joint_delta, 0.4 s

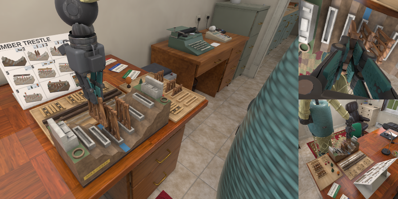R joints 149 -14 45 107 -21 -44 48, 539 210 238, 0 0 -100, 23 -97 0, 9. Torso joints 588. Base. Camera 111 330 525, 64 -50 -58, -59 -81 4

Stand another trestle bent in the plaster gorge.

R438498508504409529608497 B500500500
